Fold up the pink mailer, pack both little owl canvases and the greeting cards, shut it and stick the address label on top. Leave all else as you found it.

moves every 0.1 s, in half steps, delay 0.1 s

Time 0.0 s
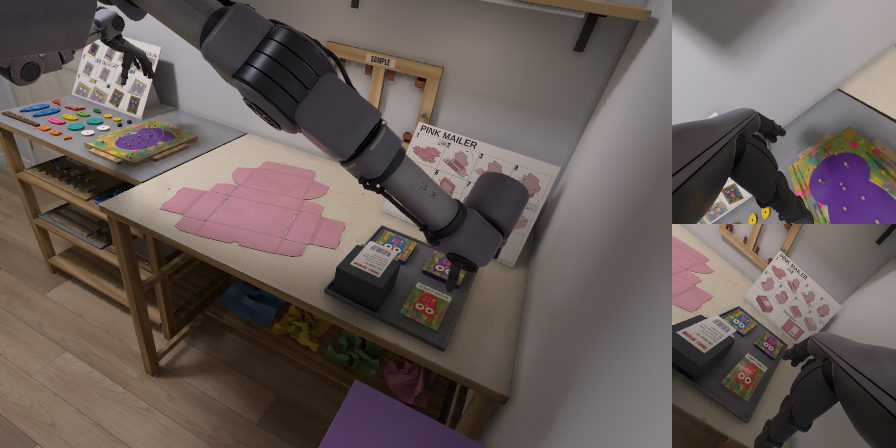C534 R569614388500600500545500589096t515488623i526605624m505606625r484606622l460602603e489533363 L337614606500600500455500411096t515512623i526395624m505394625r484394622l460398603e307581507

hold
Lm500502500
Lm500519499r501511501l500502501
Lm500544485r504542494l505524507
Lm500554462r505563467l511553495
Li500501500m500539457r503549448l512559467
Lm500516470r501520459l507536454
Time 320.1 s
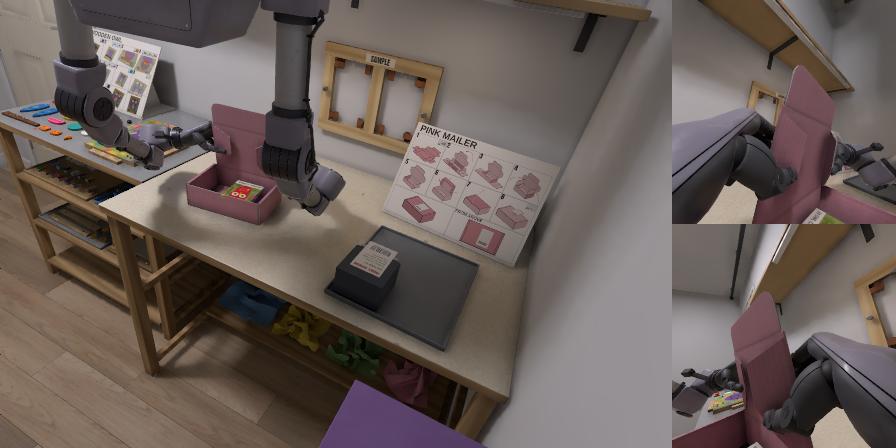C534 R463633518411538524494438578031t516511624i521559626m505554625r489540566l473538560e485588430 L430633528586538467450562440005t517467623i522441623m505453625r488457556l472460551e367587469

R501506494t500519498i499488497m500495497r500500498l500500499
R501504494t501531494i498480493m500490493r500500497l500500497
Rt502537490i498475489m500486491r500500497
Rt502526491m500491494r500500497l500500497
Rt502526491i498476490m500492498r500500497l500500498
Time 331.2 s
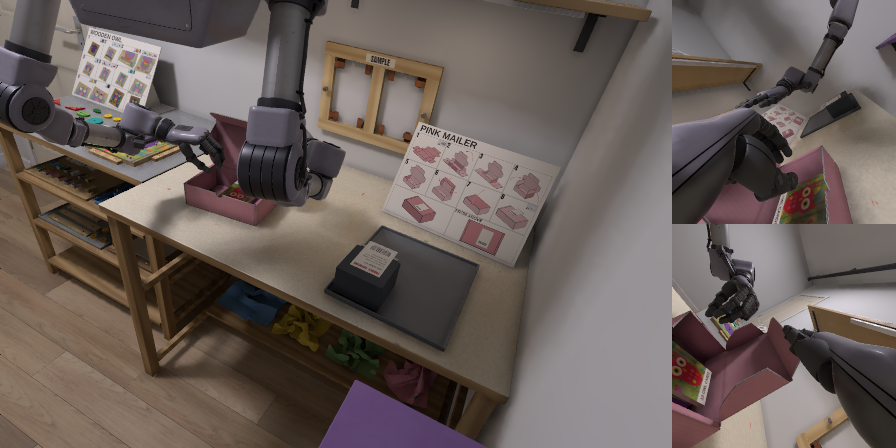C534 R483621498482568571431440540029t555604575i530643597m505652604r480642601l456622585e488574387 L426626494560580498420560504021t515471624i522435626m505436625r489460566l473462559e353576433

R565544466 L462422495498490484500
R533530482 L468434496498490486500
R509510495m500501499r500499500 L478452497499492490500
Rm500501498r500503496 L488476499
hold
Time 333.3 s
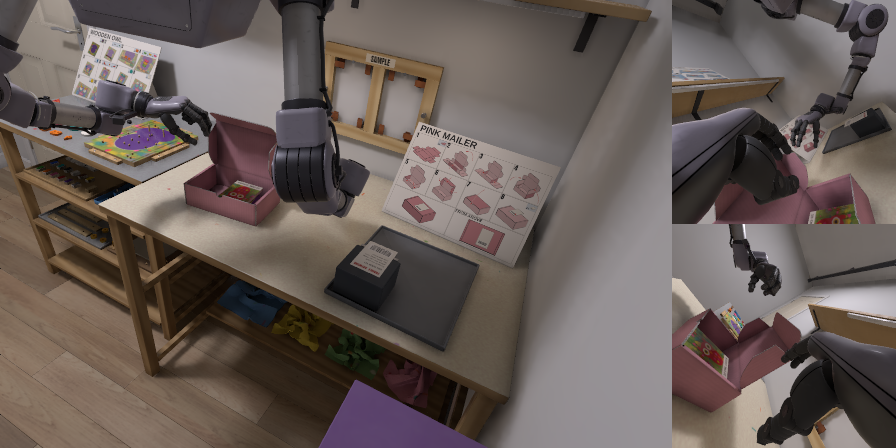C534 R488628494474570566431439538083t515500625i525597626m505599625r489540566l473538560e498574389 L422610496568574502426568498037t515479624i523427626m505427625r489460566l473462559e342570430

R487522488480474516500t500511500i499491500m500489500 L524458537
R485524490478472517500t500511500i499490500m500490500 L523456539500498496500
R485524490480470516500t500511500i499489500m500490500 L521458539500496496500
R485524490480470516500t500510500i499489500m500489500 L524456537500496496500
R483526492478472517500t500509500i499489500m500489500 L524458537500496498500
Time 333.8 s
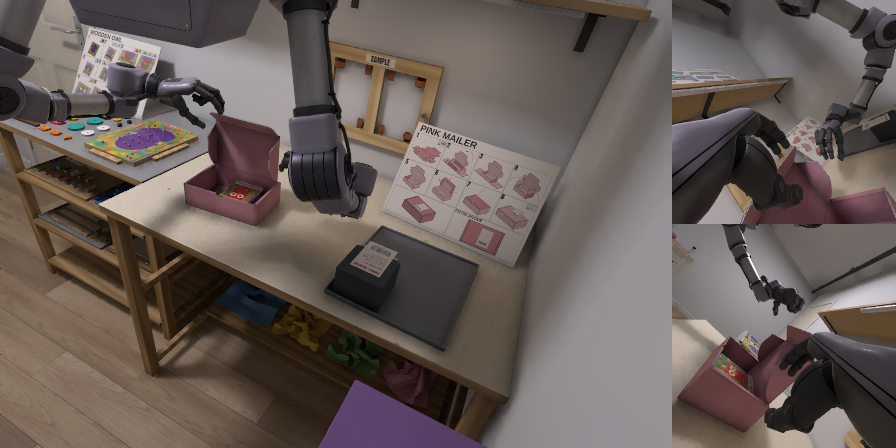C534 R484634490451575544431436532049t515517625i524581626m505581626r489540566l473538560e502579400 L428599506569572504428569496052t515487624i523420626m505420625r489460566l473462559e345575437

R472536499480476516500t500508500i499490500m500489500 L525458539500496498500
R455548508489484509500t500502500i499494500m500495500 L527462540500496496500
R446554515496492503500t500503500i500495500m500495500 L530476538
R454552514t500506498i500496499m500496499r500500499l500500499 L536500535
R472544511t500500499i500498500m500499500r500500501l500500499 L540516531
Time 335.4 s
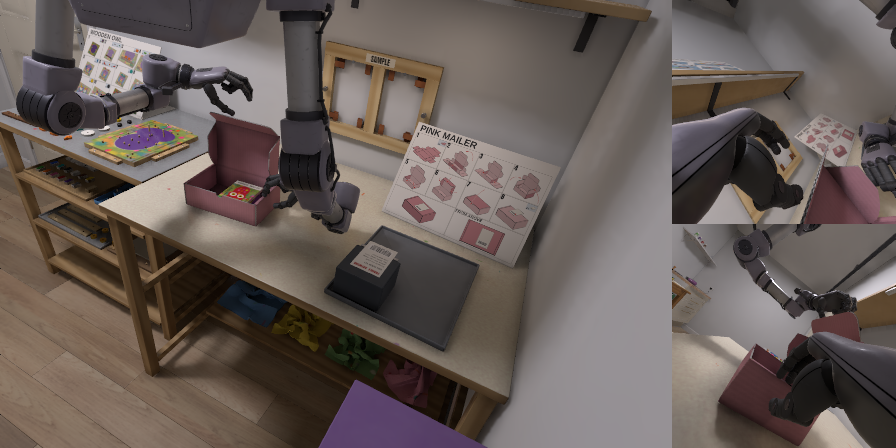C534 R471652491438573527433432529029t515526624i522568625m505570625r489540566l473538560e495586418 L442597521570571506429571495052t515487624i523420626m505420625r489460566l473462559e362584448

L492516483
Ri500497500m500492500 L491512479
Rm500492499 L491510477
Rm500492499 L490514470
Rm500491499 L483524456t501500500
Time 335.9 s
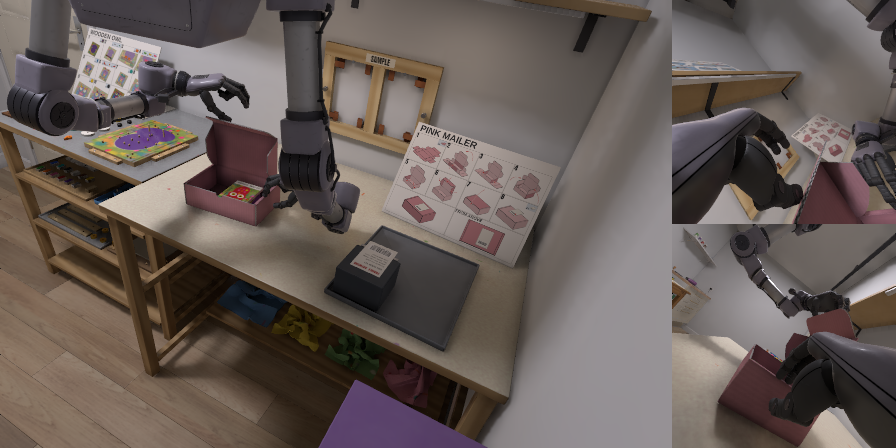C534 R471651491437573527433432528027t515526624i522567625m505570626r489540566l473538560e495586418 L440601515570571506429571495051t514486624i523420626m505420625r489460566l473462559e360582442

L477534441
Rm500491498 L477542439t501501501
Rm500491498 L481546445
Rm500490498 L483550456t501503501
Rm500490498 L486550464
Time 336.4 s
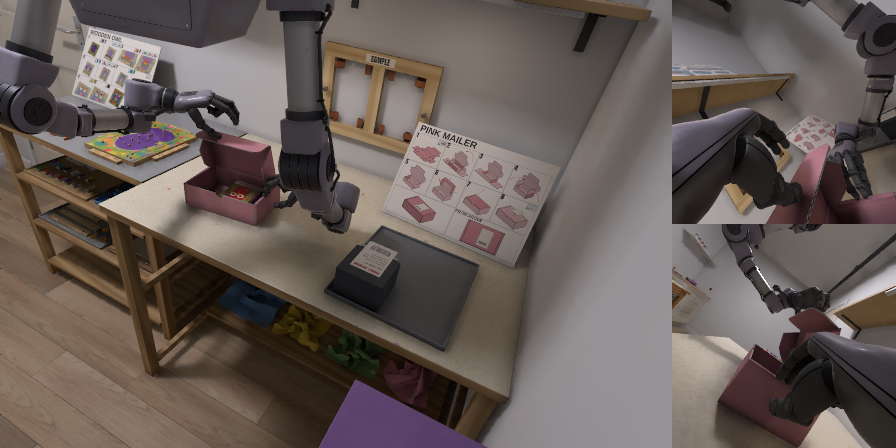C534 R470651491437573527433432528027t515526624i522567625m505569626r489540566l473538560e495586418 L435610502570571506429571495049t515484625i523420626m505420625r489460566l473462559e358576429

L490550470t501504500
Ri500499500 L493548477t501505500
Rm500489497 L494544483t500505500
Ri500500499 L495542489
L497540492t498505500
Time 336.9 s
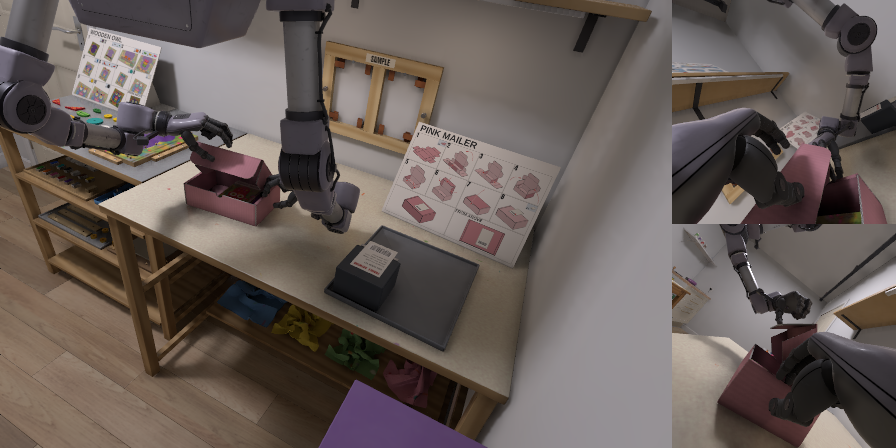C534 R470651492437573528433432528027t515526624i522567625m505569626r489540566l473538560e495586418 L433623495570571506429571494051t517486625i523420626m505420625r489460566l473462559e360575427

L499538496
Rm500488497 L499532496t497505499
L498528500
Ri500500501 L498528500t496504499
L500522502
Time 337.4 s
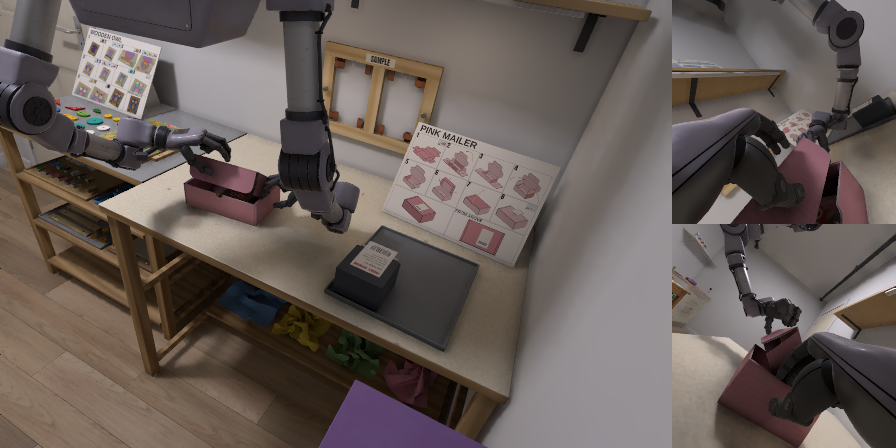C534 R470651492437573528433432528027t515526624i522567625m505569626r489540566l473538560e495586418 L432631493570571505429571494051t517487624i523420626m505420625r489460566l473462559e361576428

Rm500487497 L500512502t495504500
hold
Rm500487496 Lt495504501
Lt495503501
Rm500486496 L501504506
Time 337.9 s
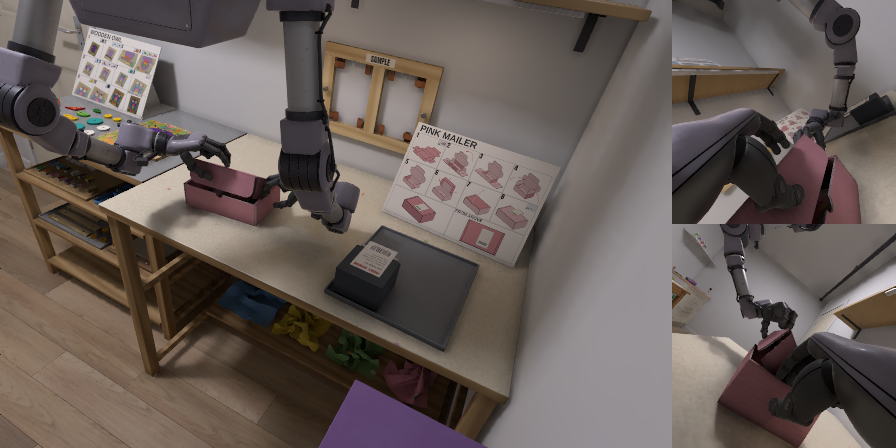C534 R470651492437573528433432528027t515526624i522567625m505569626r489540566l473538560e495586418 L432633493570571505429571494053t516488624i523420626m505420625r489460566l473462559e362577429

L501516508
Ri500501500 L501524506
Rm500486496 L502524502
L500522500t497503499
L498522498t500494499i500504499m500503499r500500499
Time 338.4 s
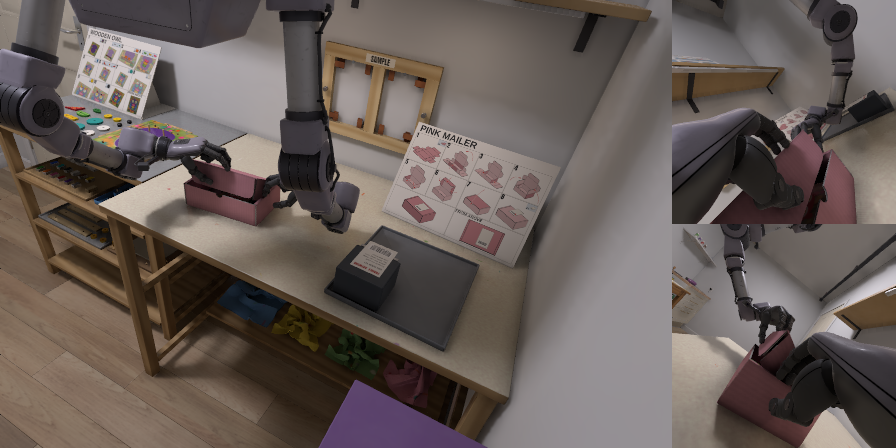C534 R470651492437573528433432528027t515526624i522568625m505568625r489540566l473538560e495586418 L432638493570571505429571494054t514489625i524419626m505420625r489460566l473462559e363578431

L497518496t501493499m500504499r500500497l500500498
Rm500486496 L497512494500500504500
R498510500 L495508489499500510500r500500497l500500497
R498504500 L494508485500500516500i500504500r500500497
R500498498m500486495 L492514483499500520500t500503501i500500501m500499501r500500502l500500502
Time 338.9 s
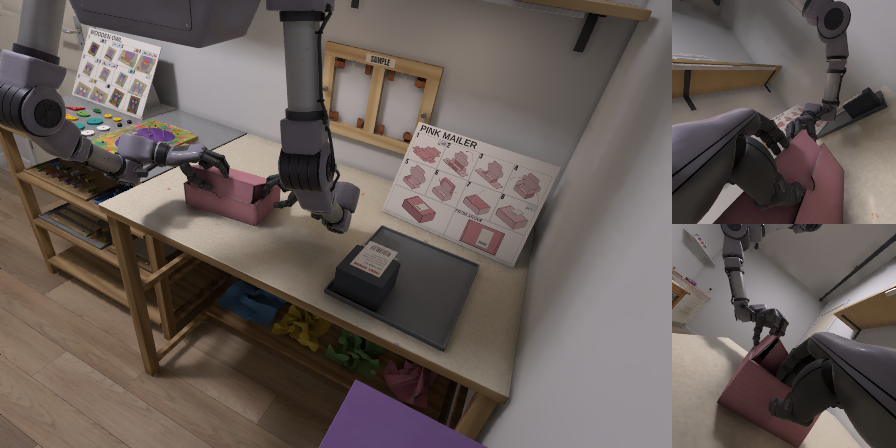C534 R470651492437573528433432528027t515526624i522568625m505567626r489540566l473538560e495586418 L431641491568573505427568494047t515483624i523420625m505421625r489460563l473462556e363577429

R508490497 L494518487499500522500m500499501r500500504l500500503
R521480491 L497520494499500524500l500500503
R536466488m500506502 L500520498497500526500t500501500i500499500
R546460484m500512504 L502520500497500524500
R555460481m500511504 L502520502500500518500
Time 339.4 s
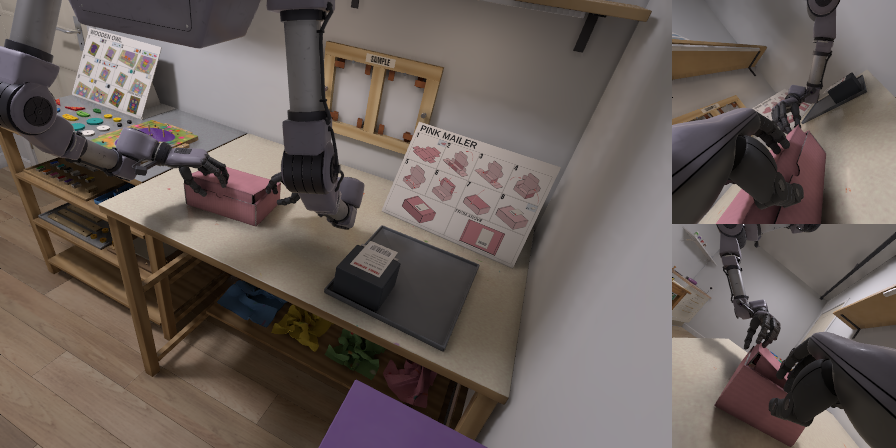C534 R475646490439574527432433529022t515526624i522568625m505559623r489540566l473538560e500584412 L430646489551586504414551493052t515486625i523420626m505419626r489460566l473462559e362576427

R547466482 L500518500500500514500
R526482489 L500516500499500512500
Rm500501500 L500514500499500510500m500501500
L500512502
L500508500m500502499
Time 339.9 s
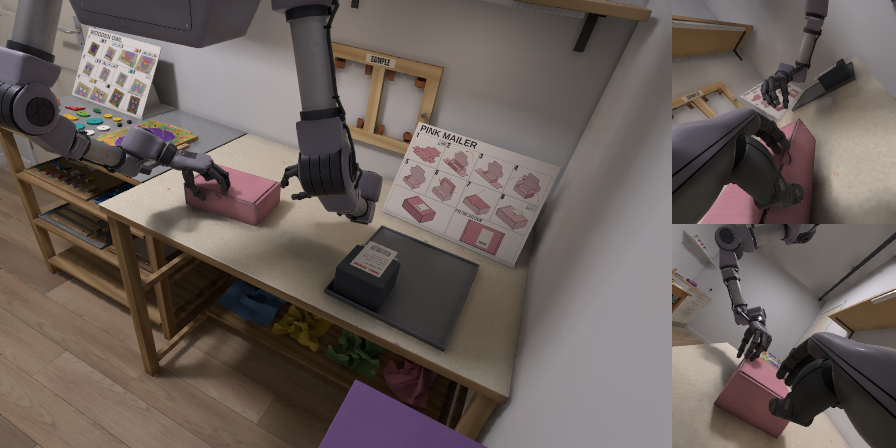C534 R483640487439574527432433530026t515526624i522568625m505567625r489540566l473538560e505582409 L429651489541591503409541492052t515486625i524420626m505419626r489460566l473462560e363576427

hold
L500504500
hold
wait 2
R498478498t500498500i500502500m500503500 L499480496i500501500
R493456489500498500500 L499454494
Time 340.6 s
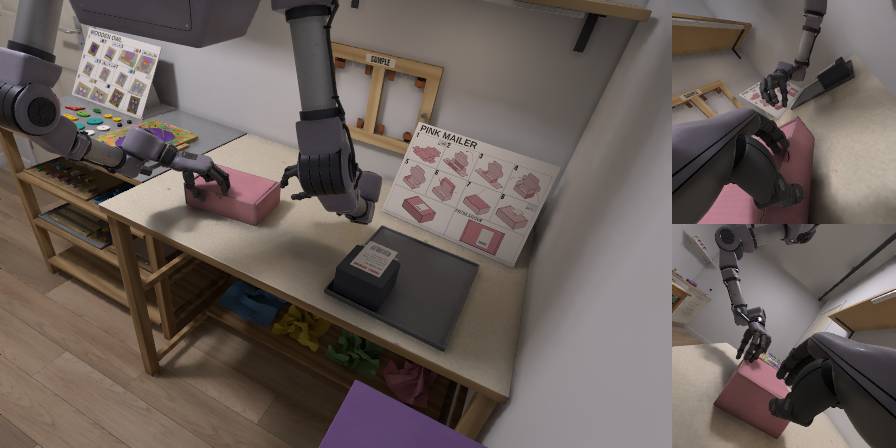C534 R483640487439574527432433530027t515526624i522568625m505567625r489540566l473538560e505582408 L429651489541591503409541493052t515486625i524419626m505420625r489460566l473462560e363576427

R480448463500492502500t500498500m500502500 L497424492
R467456439501488504500 L496410498m500499501
R456470420501484506500 L491408523500496500500
R451486409501482508500 L487420553500492498500
R449492407501480508500 L484438581500486498500
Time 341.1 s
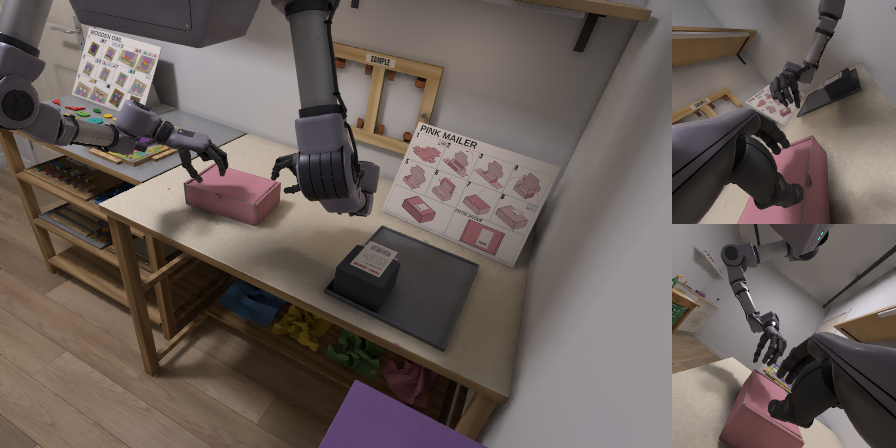C534 R476629473435573521431431523031t515524624i523570625m505570625r489540566l473538560e503576394 L428631491540592504409540491052t515486625i523420626m505419626r489460566l473462560e354572424

R451494409501480508500 L484456595500484498500
R451494409501480508500 L483464601500484498500
R451494409501480508500 L483466601500484498500
R449494409499480506500 L484470595500484498500
R449494407499480506500 L487472589502484498500
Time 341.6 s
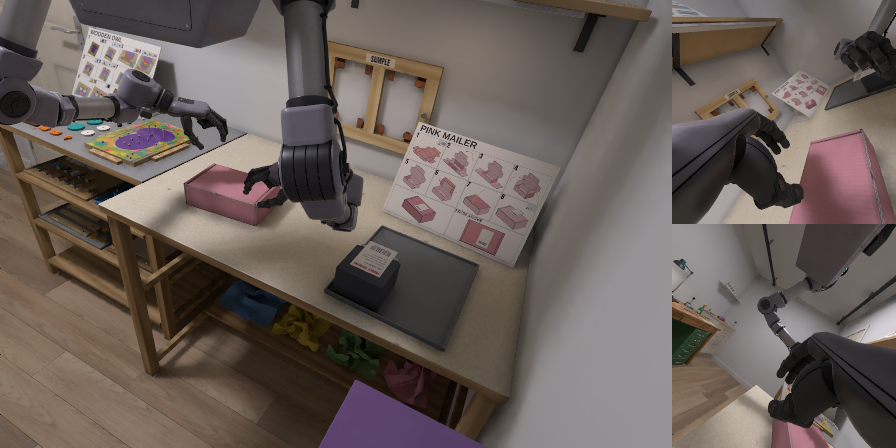C534 R461627445427568508433427509031t515524624i523570625m505570625r489540566l473538560e496569381 L423619519541591510412542477052t515486625i523420626m505419626r489460566l473462560e344577442

R451494411501480508500 L489478571502488500500
R451494409501480508500 L491482555500490500500
R451494409499482508500 L494490533
R452494413499482506500
R459496426501484506500
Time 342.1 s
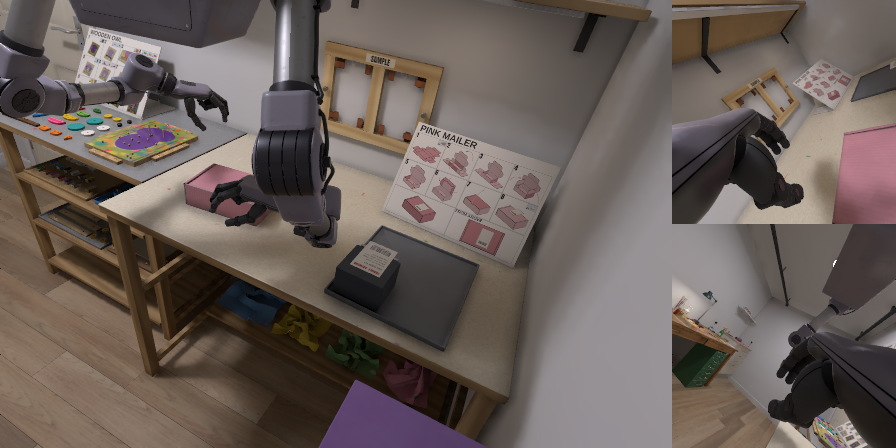C534 R449625424423564498437423499031t515524624i523570625m505570625r489540566l473538560e488561372 L421615531540591513414542471052t515486625i523420626m505419626r489460566l473462560e341578452

R465496439501486504500
R482498466500492502500
hold
hold
R500502502
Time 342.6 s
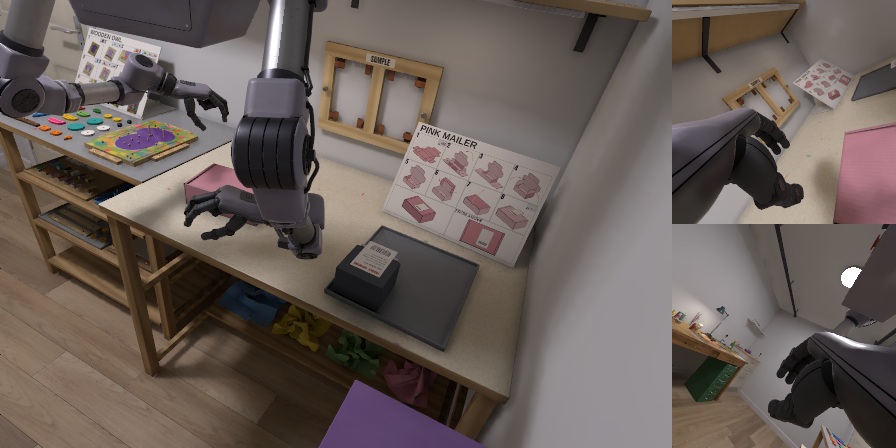C534 R444624413422562492439421493031t515524624i523570625m505570625r489540566l473538560e485559370 L421615531540591513414542471052t515486625i523420626m505419626r489460566l473462560e341578452

hold
B499499503
B498497508
B497495515
B495493522
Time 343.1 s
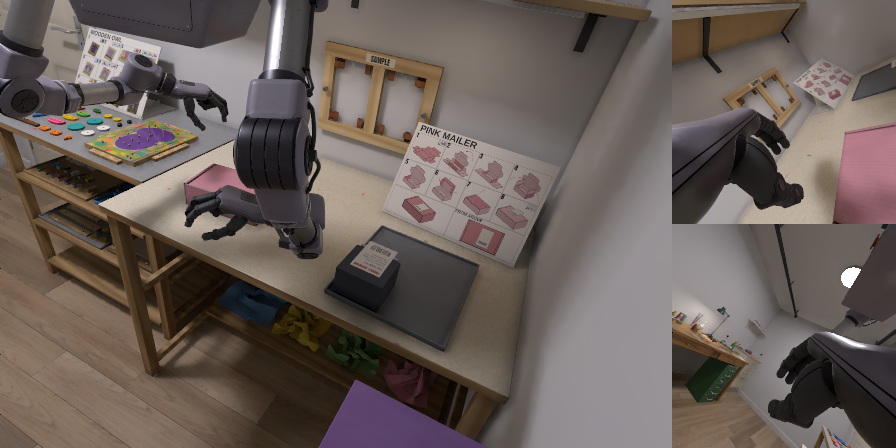C534 R445625412422562490439421492031t515524624i523570625m505570625r489540566l473538560e487559370 L420615530540591514415542469052t515486625i523420626m505419626r489460566l473462560e342578449

B494492528
B493490534
B492488540
B491486545
B490484550
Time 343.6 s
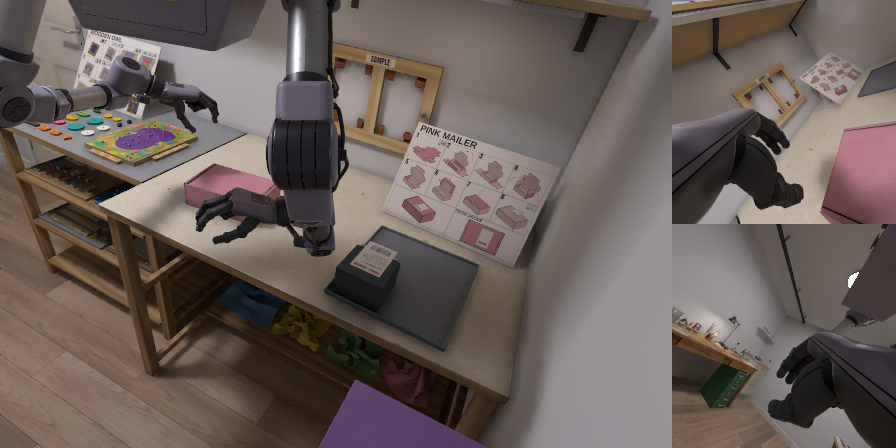C534 R453625409424562480440421484031t515524624i523570625m505570625r489540566l473538560e500559373 L413615522538591519420542458052t515486625i523420626m505419626r489460566l473462560e346578432

B490482556
B488480562
B488479565
B487478569
B486477574
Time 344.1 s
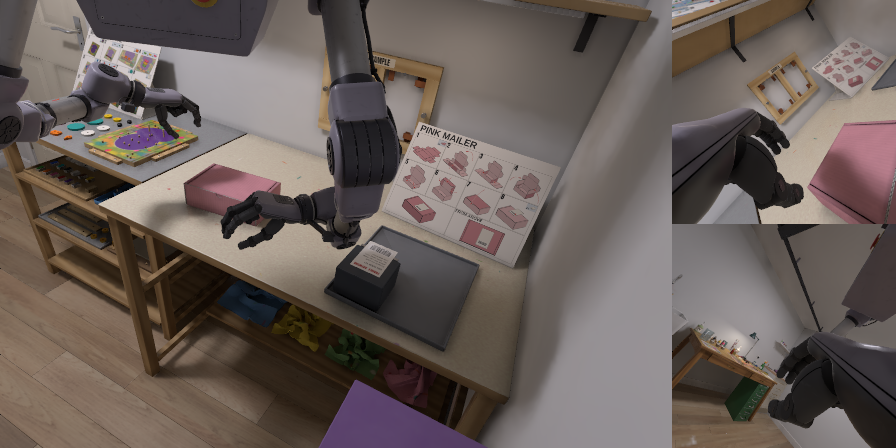C534 R466625407430562465445421472031t515524624i523570625m505570625r489540566l473538560e523559383 L404615510533591526430542443052t515486625i523420626m505419626r489460566l473462560e359578405

B485476577
B485475579
B485474582
B485473583
B484473585
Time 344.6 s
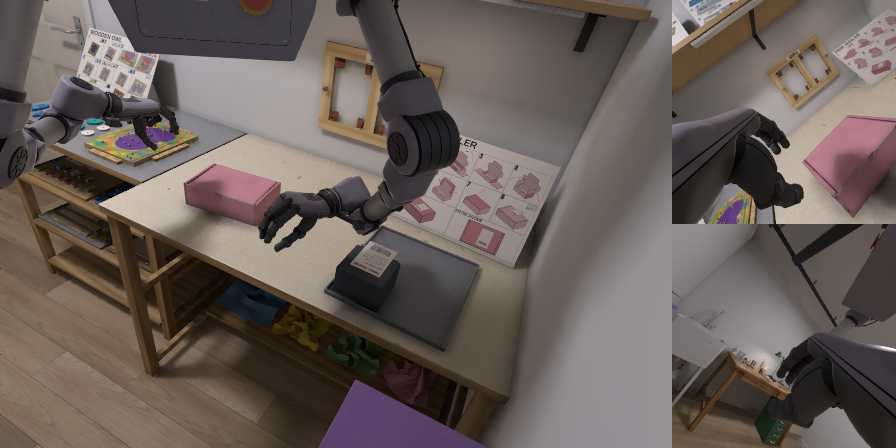C534 R486625409443562446455421458031t515524624i523570625m505570625r489540566l473538560e547559402 L397615489524591535449542425052t515486625i523420626m505419626r489460566l473462560e384578376

B484472588
B484471590
B484472587
B484472588
B484473586
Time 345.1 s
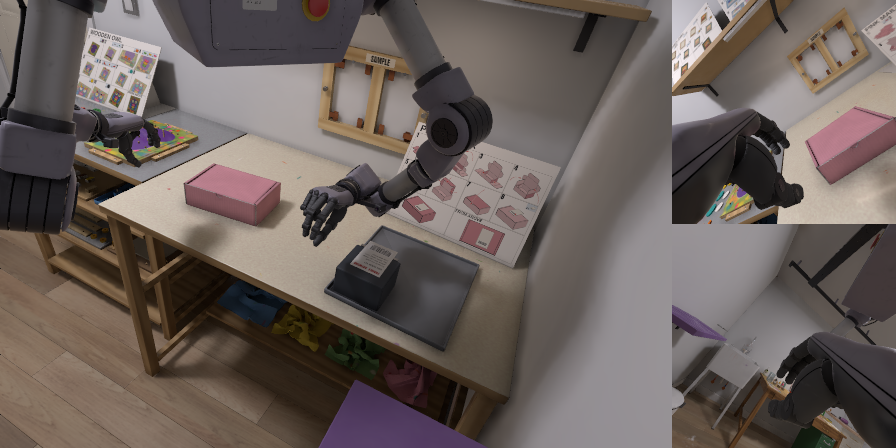C534 R506625417463562431471421445031t515524624i523570625m505570625r489540566l473538560e566559430 L396615465512590541476543413052t515486625i523420626m505419626r489460566l473462560e420578353

B484473586
B484473584
B485474582
B485474580
B486476577
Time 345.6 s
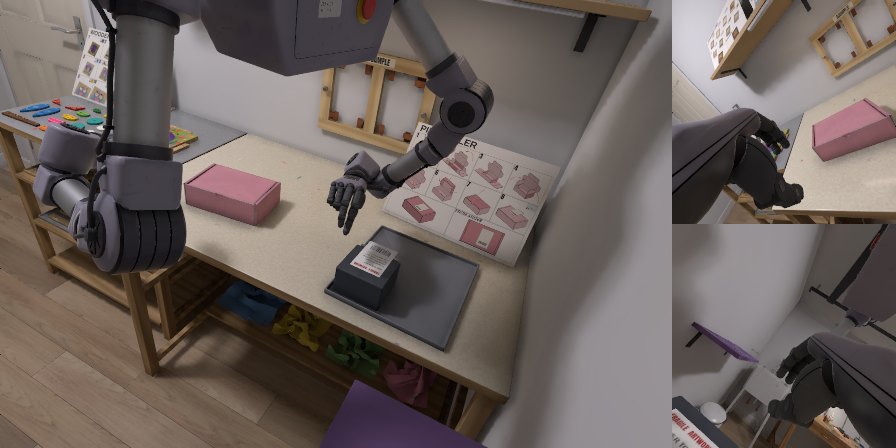C534 R522625431486562423489421439031t515524624i523570625m505570625r489540566l473538560e575559461 L403615443499591543504543410052t515486625i523420626m505419626r489460566l473462560e459578344

B486477573
B487478569
B487479566
B488480562
B489482557
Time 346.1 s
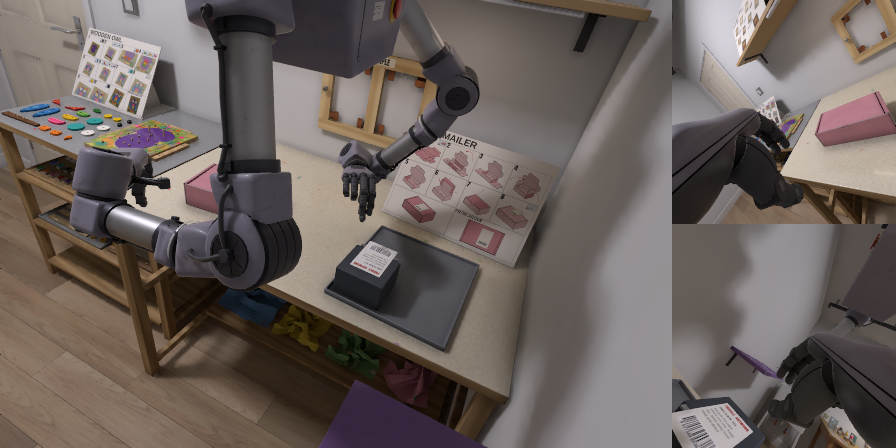C534 R532625447508562422506421439031t515524624i523570625m505570625r489540566l473538560e575559488 L414615425487591541528542414052t515486625i523420626m505419626r489460566l473462560e492578345

B490484551
B491486545
B493488539
B494490534
B495492528
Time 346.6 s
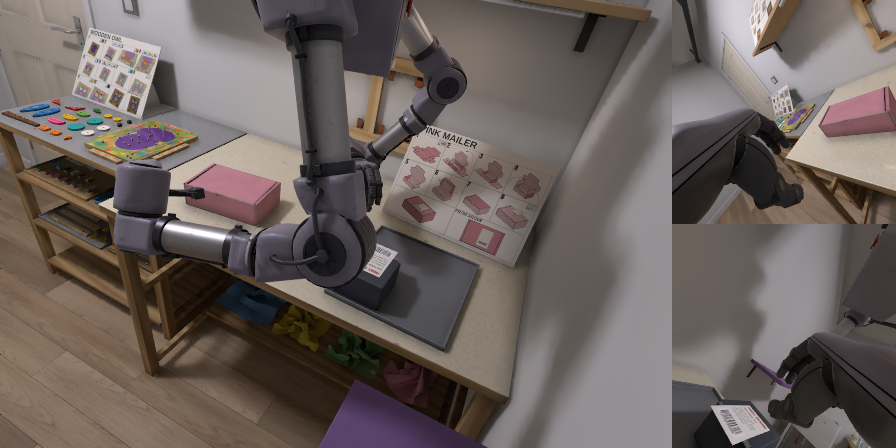C534 R536624457520562424516421440031t515524624i523570625m505570625r489540566l473538560e572559504 L422615417481591538542542420052t515486625i523420626m505419626r489460566l473462560e512578350

B495493522
B496495515
B498497509
hold
hold
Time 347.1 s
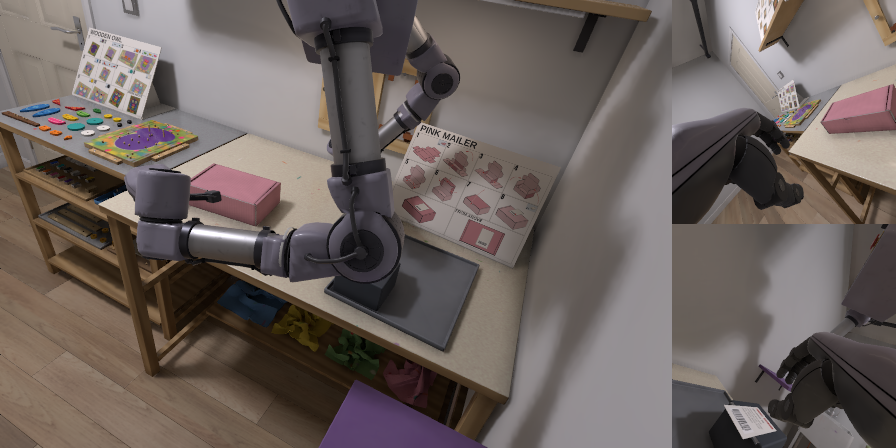C534 R536625461524562425519421441031t515524624i523570625m505570625r489540566l473538560e570559510 L426615415479591537546542422052t515486625i523420626m505419626r489460566l473462560e519578353

hold
hold
R502524500496500500500
R504550499490502497500
R504574497485504494500
